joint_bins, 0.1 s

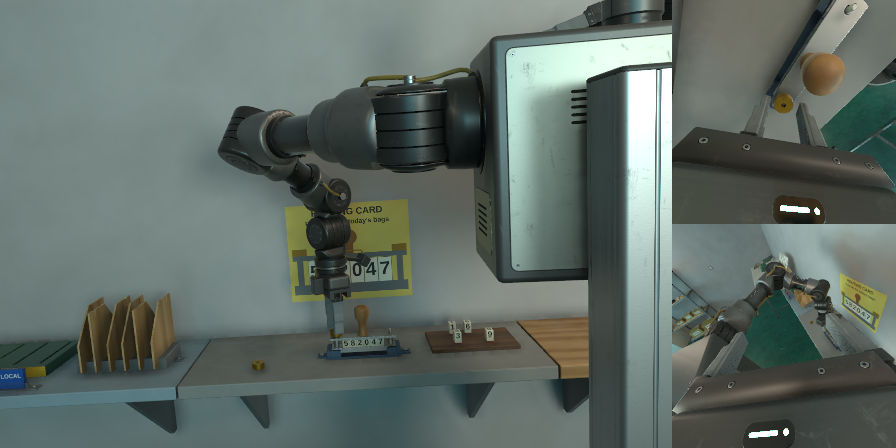R joints 143 37 -108 138 -1 -2 -37, 321 37 588, 7 95 -29, 98 -13 -18, 110. L joints 95 51 -125 93 -58 1 -115, 501 436 70, 0 0 -100, -91 -41 0, 37. Torso joints 837. Base. Camera -656 280 451, 98 12 -13, 11 -99 -7

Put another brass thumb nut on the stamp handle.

128 128 128 128 128 128 128 255 134 130 129 132 122 130 129 87 128 128 128 128
